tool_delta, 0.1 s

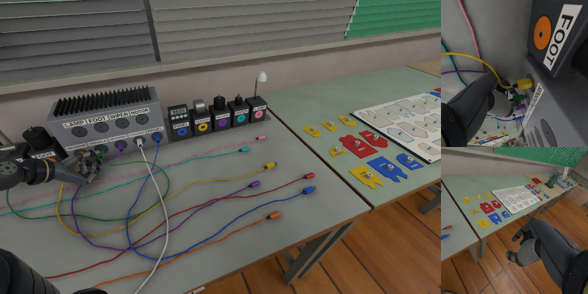R 488 206 144, -20 97 16, 64 0 77, 13, tips 15 27 125, 15 67 126, 7 43 74, -10 40 66, -22 39 60. L -387 446 446, 53 4 85, 0 -100 4, 1, tips 14 -36 124, 16 -59 125, 7 -44 64, -10 -42 56, -22 -42 52. Base. Head 20 43. Camera 1297, 0 68 74, 100 0 0

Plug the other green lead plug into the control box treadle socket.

R501501500500500500499t500501499i500499500m500500500r500500500l500500500 L507503507501500498499t505465481i507536479m500500500r500499500l500500500 B500500500
